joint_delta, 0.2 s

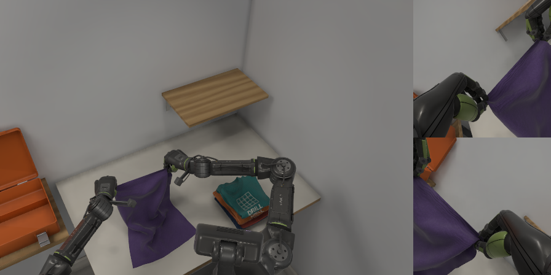R joints 105 46 -105 103 44 -43 67, 620 -146 221, 41 11 -90, 87 25 43, 0, tips 16 39 125, 21 51 126, 4 46 125, -13 47 122, -28 49 110. L joints 93 43 -88 99 50 -43 49, 620 93 227, 40 -19 -90, -81 39 -44, 0, tips 14 -46 121, 22 -57 125, 4 -55 123, -13 -53 122, -28 -55 109. Torso joints 366. Base. Camera -324 329 1429, 59 -41 -70, -54 -84 5

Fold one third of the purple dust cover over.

R466475497444481535498500t502522491i499487495m501495497r500500500l500500500 L489474474440497545489500t503490495i498510497m500500500r500500500l500500500 B500500500
